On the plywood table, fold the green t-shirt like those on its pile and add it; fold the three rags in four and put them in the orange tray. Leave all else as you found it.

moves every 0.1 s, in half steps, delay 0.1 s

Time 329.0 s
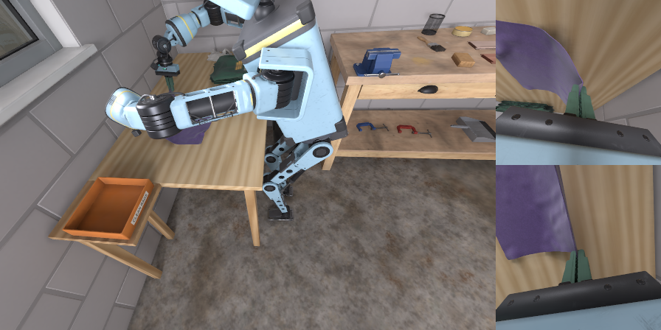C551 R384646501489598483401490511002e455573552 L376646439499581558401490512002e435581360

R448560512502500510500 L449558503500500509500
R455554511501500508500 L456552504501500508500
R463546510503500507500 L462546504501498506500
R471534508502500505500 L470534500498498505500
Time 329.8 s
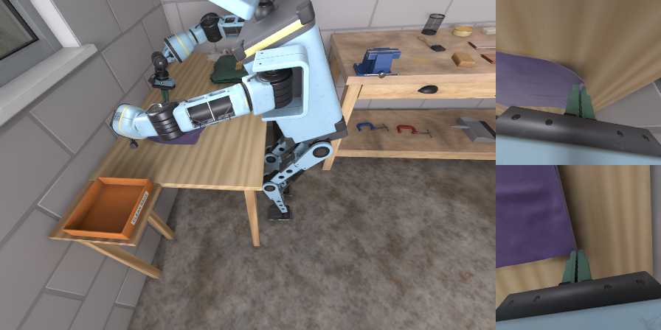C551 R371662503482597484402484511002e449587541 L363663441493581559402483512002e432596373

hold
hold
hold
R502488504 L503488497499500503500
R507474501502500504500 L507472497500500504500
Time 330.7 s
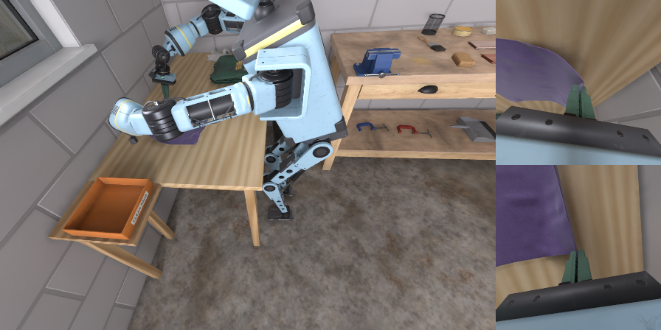C551 R374653502478596485403479511002e451581546 L367654440490580559403480512002e433590366

R542464492502500510500 L541462489501500508500
R547468492502500510500 L545466489501500508500
R550474493501500508500e525460533 L550472489500500511500
R550478493500500509500e523460527 L550476489500500511500
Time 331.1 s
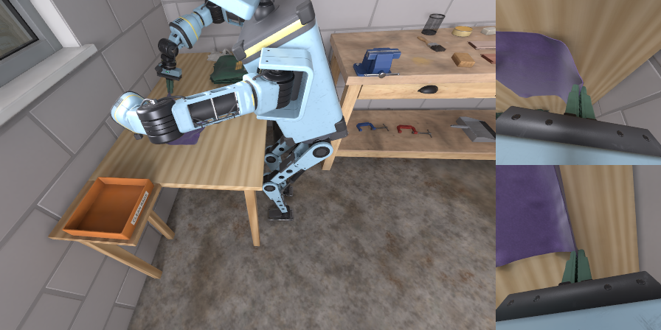C551 R384646500471595486405472511002e456572555 L377646438485579560404473511002e437582355

R553484492501500508500e523468527 L552480488501500508500
R555490491501500508500e523474523 L553486487501500508500e513482479
R552496490500500511500 L554496489500500511500e524464470
R555506491502500510500 L556506488500500511500
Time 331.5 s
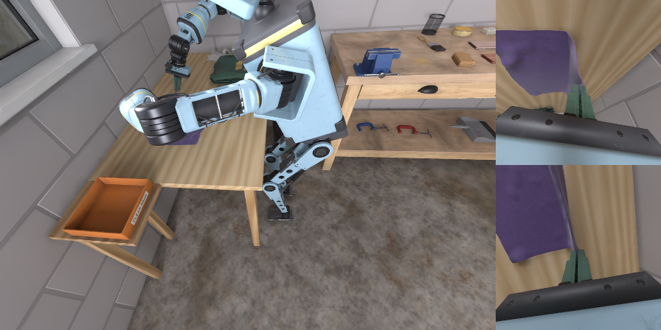C551 R396643498465593486407466511002e462564560 L388643436479577560406467511002e442575346

R553508492502500510500 L552506490500500511500e521480478
R552522494501500508500 L552518490500502509500e518502472
R549524492501500508500e507504510 L549522492501502508500e519516470
R549524492502502510500e503514512 L549524492501500508500e521532464
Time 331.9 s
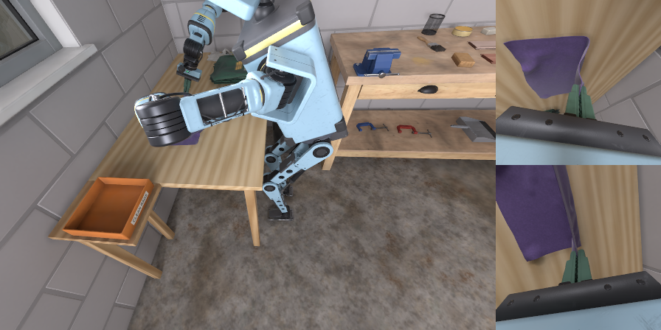C551 R407646496458590487409459510002e465562564 L400646434474575561409459511002e447571341

R547526492500500511500e501522513 L547526492502500510500e523548464
R545532493500500511500 L545530493501500513500e526562465
R543538494502500510500 L542536492501500513500e529570466
R539538494503500512500 L536536493501500513500e529572472
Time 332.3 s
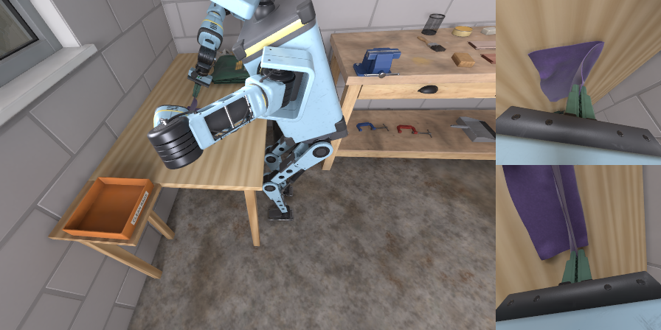C551 R417652494451586488413452510002e465566566 L410652432468572561413453510002e452581333

R535542495503500512500 L534540494501500513500e531572476
R531542497501500513500e496562506 L531542495501500513500e532572479
R527542497500500511500e500570511 L524540496502500510500e532566484
R521536497501500508500e501558506 L520534496501500508500e528554490
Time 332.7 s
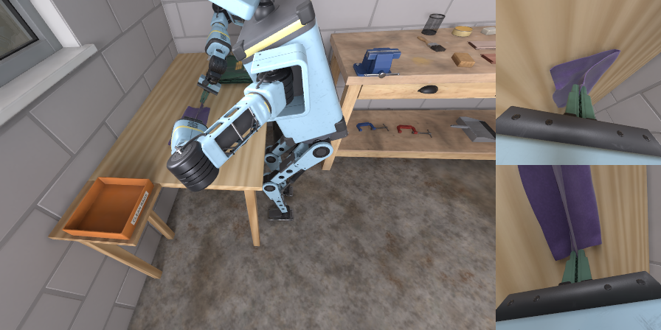C551 R425661493444582489417445510002e464577567 L417661431462569562417445510002e458596328

R514526498501500506500 L514528496501500508500
R508520499502500504500 L510520498
R504512500 L504510498499500503500
R503504501501500502500 L500504500
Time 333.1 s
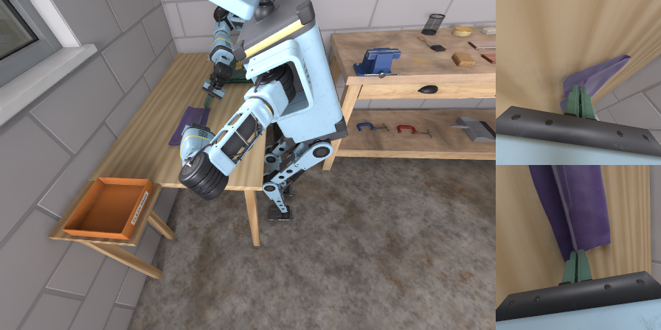C551 R427667493441580489419442509002e464586567 L420666430460566563419442510002e463605326

hold
hold
hold
R498500501500500500518 L499500498500500500518
hold
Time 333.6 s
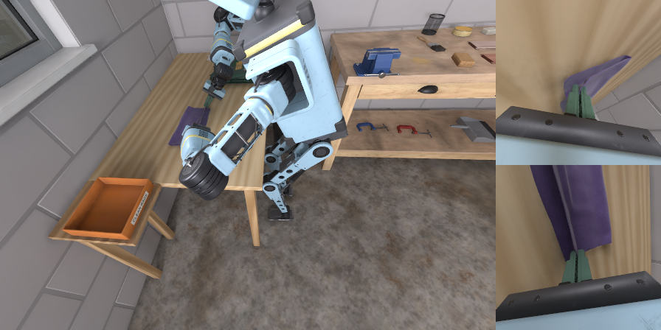C551 R428667493440580489420441509002e464587567 L420667430459567563419442510002e462605326

hold
hold
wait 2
R513498499499500498496 L510500493501500497496
R530498500499500494500 L525498482499500494500e527504482
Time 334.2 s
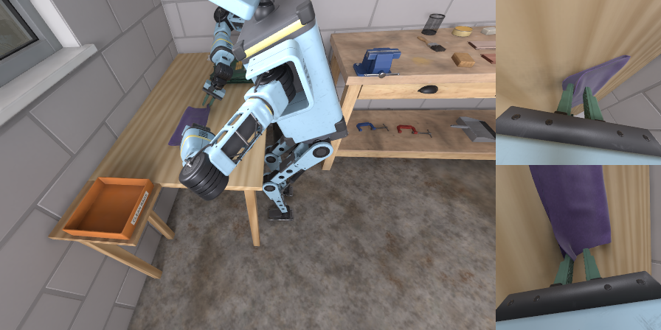C551 R427667493440580489420441509020e464587567 L419667430459567563420441510020e463605326

R550488504498500486509 L541486473499498487507e536496473
R560470508497500477500 L554470470497500479500e536478469
R556460513498500477509 L550460476493504479511
R535460515498500481500 L533460490486510489500
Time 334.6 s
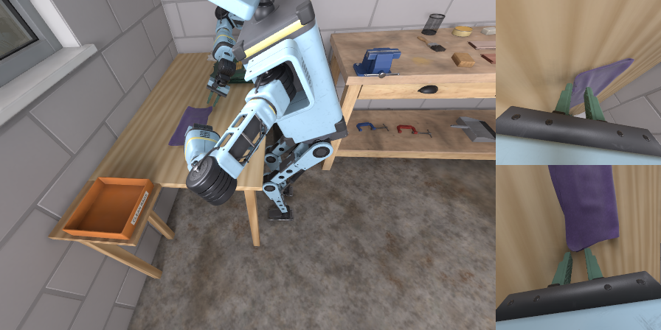C551 R437664494449585488414450510025e466583570 L428664425465571562414449510025e469603321

R518468516498500486500e524460520 L517466499479516498500
R510474517499500492500e522468516 L510472502477520503500
R508476518499500494504 L508476503477522508503
R509480520499500494500 L508478503477522508500
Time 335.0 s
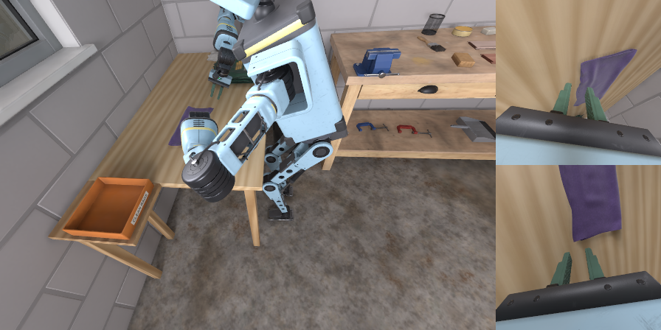C551 R442656497458590487409459510027e472575575 L433656424474579555414455525028e467597321

R506480519499500494500 L504478505475522509500
R506484519499500494500 L502480505475522509500
R504482520499500494503 L502482505477522508504
R503482523499500494500 L502482505477522508500
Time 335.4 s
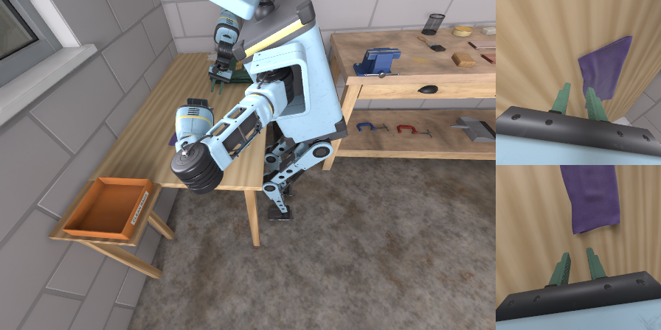C551 R444652501462592487408463511031e477571579 L434651425477587544423456547031e461594325

R502482523499500492500 L502482505477522508500
R501480526499500492500 L501482508477520508500
R501478528502500495503 L500482509477522508503
R500476530505502496500 L499480507478524505500
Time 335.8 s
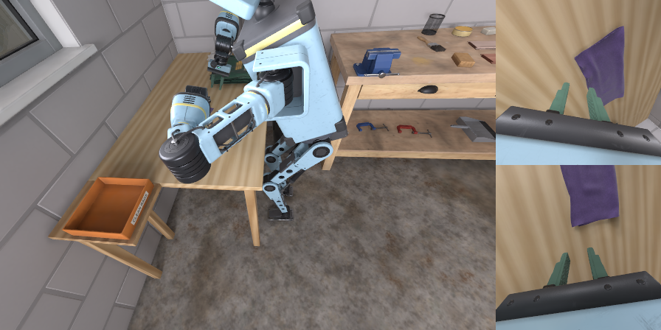C551 R444648507467593486406468511034e484568584 L435648426478592532435462565035e453591332

R499474533505502498500 L500480509482526504500e472472530
R498472536507502497500 L500480511482528504500e472470532
R500472539507502497503e533498516 L501482513482528504500
R499470542507502497500e538510522 L499482513482526504500
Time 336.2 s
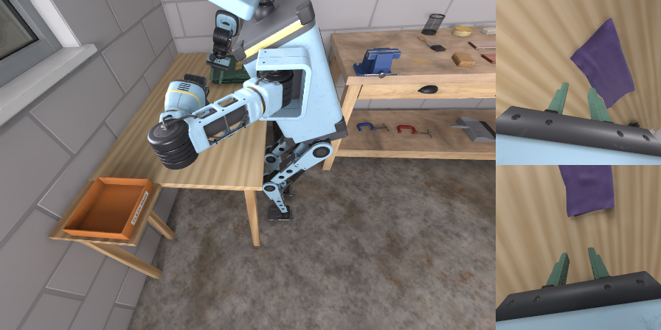C551 R444642514469595490405470511037e491566587 L435643428480595522451470582038e447586339

R500472546507502497500e540514522 L500482515482526504504
R499470548507504497500 L499480518483528505500
R498468549507504497500 L499480518485528505500
R495466553507502497500 L499480518484526503500
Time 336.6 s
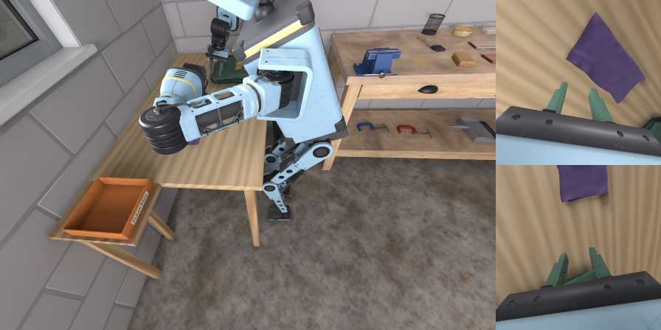C551 R444636524471596496405472511040e500568591 L435639431481597513469481593042e441581347

R496470550507502497504 L499484518484524503500
R496474545505502498500 L499486518485522505500
R497478538505502498500e522514510 L499488513488518503503
R498484529 L500492509492514501500
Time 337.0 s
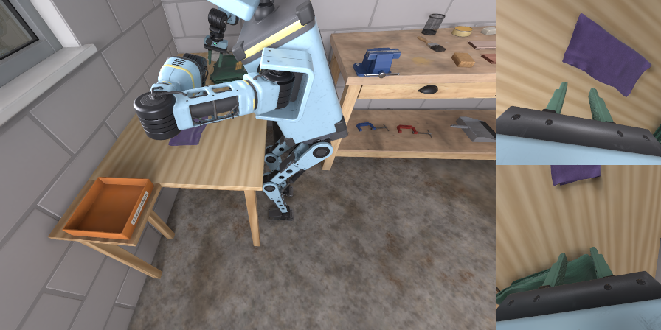C551 R443629534473596501404473511044e507569594 L435635435480598505488492599042e437577356

R498492516 L501496506496508502500
R499496507502500499500 L501500502498502501500
hold
R499500498
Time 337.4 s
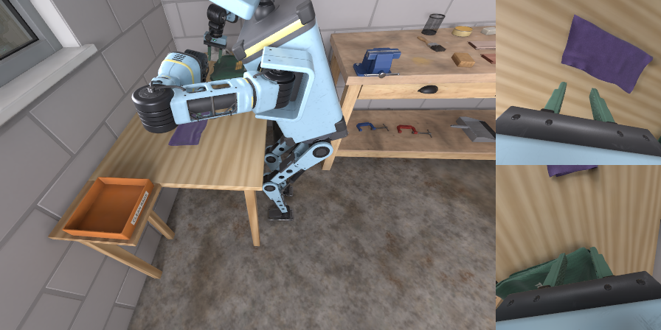C551 R443627539474597503404474511044e509571595 L435634436479598503495496600045e436575359

hold
hold
hold
L493500518499502498500
L484502538498504496497
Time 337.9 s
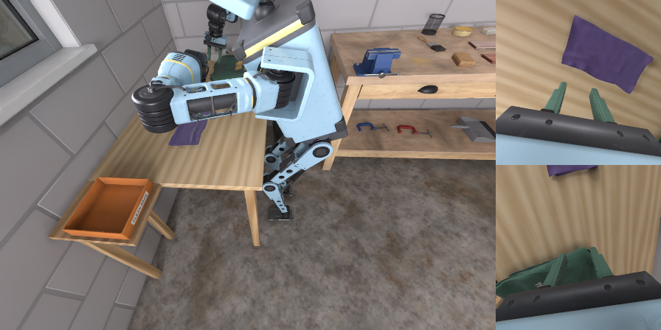C551 R443627539474597503404474511044e509571595 L435634436479598502494496600045e436575359

L475508557498506496500
L469512568498508496500e481502565
L467516574500508496500
L469520575499508494500
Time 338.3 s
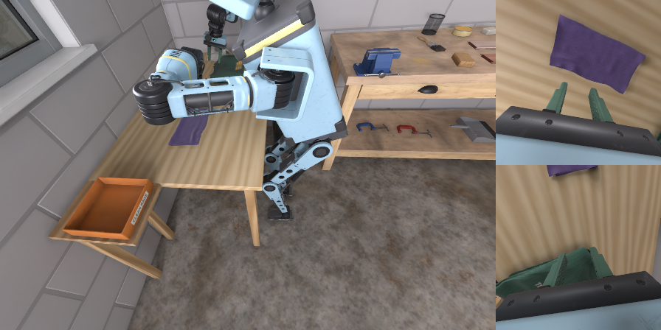C551 R443627539474597503404474511044e509571595 L430636447482598502498498600042e432576370

L473526573498508495500
L473528573498508496497
L475532572500508496500
L477534571499508494496
